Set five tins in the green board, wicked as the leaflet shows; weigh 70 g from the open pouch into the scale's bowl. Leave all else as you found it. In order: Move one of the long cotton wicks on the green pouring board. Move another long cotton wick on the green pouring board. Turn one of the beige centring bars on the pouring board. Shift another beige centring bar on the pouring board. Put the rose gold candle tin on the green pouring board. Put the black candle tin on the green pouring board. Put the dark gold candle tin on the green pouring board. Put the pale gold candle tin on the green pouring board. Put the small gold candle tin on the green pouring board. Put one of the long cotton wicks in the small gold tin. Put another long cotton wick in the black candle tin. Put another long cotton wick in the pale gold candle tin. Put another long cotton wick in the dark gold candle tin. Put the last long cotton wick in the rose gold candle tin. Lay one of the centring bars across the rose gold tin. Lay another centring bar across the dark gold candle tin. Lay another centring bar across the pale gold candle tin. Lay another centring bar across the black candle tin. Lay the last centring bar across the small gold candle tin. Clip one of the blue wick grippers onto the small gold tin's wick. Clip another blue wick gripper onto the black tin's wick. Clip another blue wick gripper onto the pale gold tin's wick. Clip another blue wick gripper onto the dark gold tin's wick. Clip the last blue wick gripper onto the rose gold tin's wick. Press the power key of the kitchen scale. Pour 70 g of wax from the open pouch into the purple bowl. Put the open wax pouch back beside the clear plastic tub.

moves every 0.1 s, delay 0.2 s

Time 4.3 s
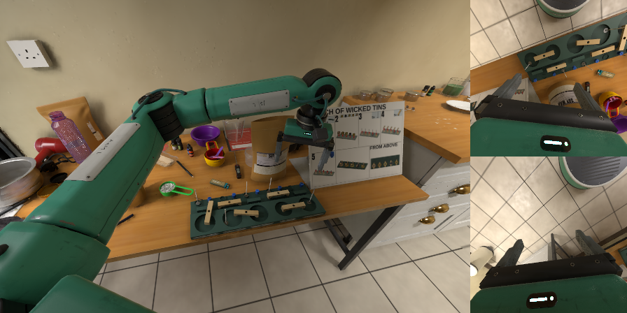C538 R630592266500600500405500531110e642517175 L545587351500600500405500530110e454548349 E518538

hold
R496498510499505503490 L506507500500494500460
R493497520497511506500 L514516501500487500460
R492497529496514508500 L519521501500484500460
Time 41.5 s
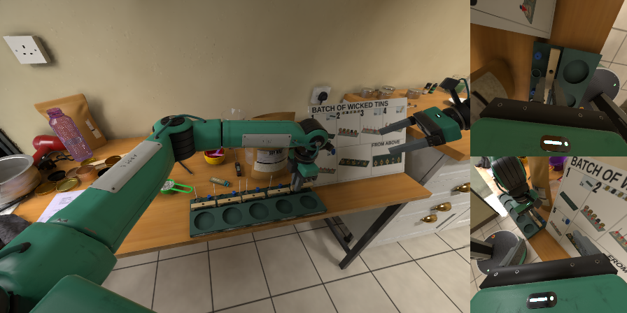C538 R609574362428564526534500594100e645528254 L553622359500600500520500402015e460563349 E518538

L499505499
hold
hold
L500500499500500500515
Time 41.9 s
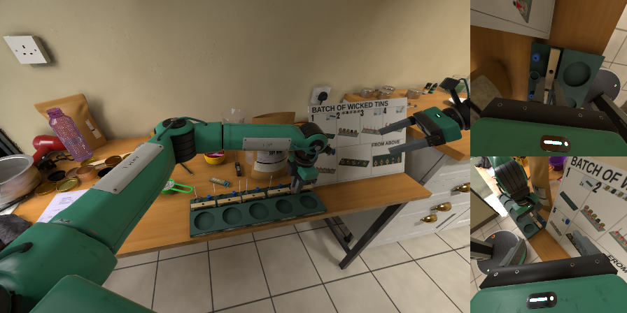C538 R609574362428564526534500594100e645528254 L553624359500600500520500402015e460565349 E518538

hold
hold
hold
L498495500
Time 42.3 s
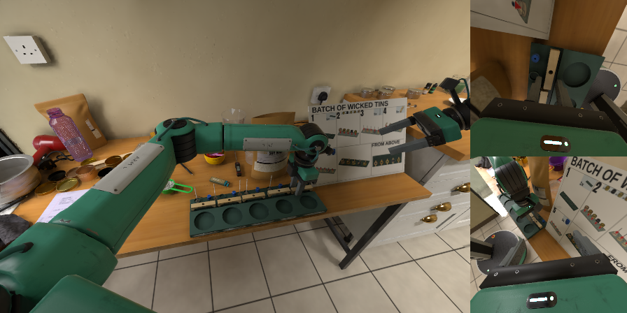C538 R609574362428564526534500594100e645528254 L553625359500600500520500402030e461565349 E518538

L498489499
L497477499
L496462498
L488456497
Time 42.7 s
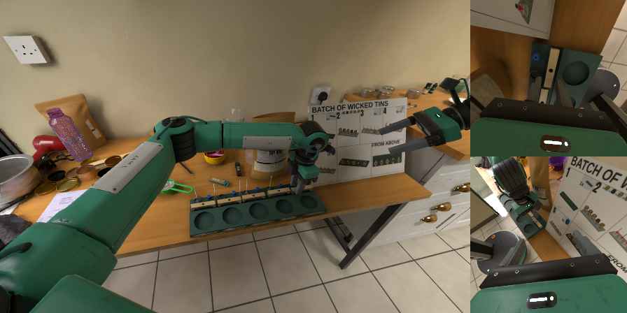C538 R609574362428564526534500594100e645528254 L553620359500600500520500402030e460562349 E518538

L475463496
L460477496
L449492495
L444500495
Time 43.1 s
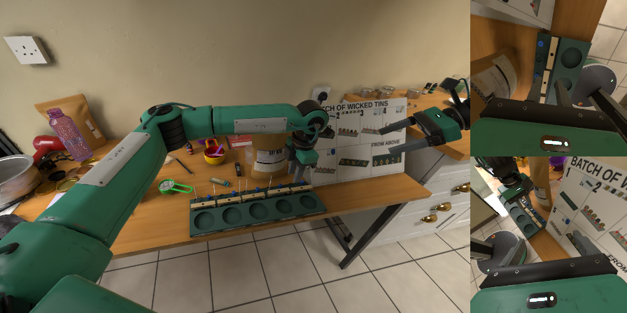C538 R609574362428564526534500594100e645528254 L543606358500600500520500402030e450555350 E518538

L443501495
L444500494
L444498493e445498492
L444498493
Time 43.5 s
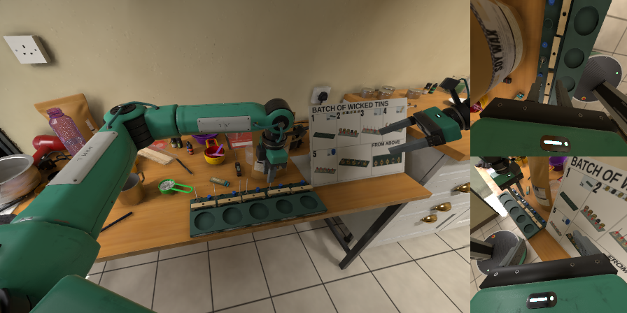C538 R609574362428564526534500594100e645528254 L520606356500600500520500402030e427556350 E518538

L444499494
L444501497
L444500499
L444499502
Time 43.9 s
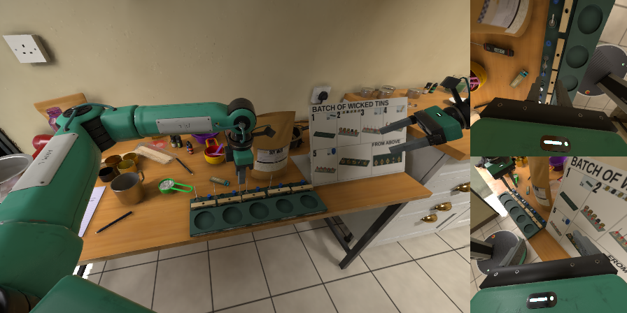C538 R609573362428564526534500594100e645528254 L497605353500600500520500402030e405555344 E518538

L445499507500500500500
L445499510e454501472
L445499510e459500471
L444499509e461502469
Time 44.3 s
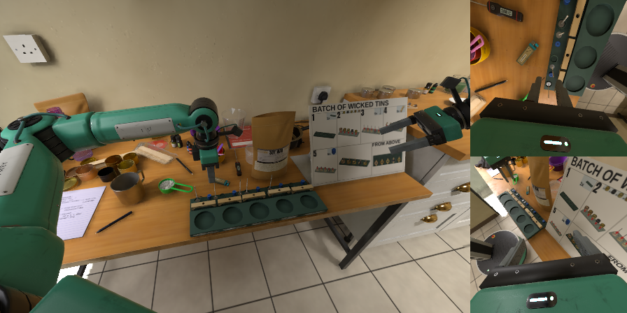C538 R609573362428564526534500594100e645528254 L474605356501600500520500402030e384557333 E518538

L444499510e464503468
L445498511e467503468
L448499511e471502469
L448500510
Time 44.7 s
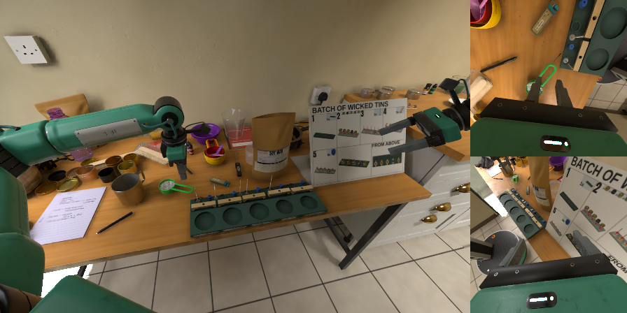C538 R609574362428564526534500594100e646528254 L451605361501600500520500402030e368558318 E518538

L446501509
L445501509
L446501510
L448500511
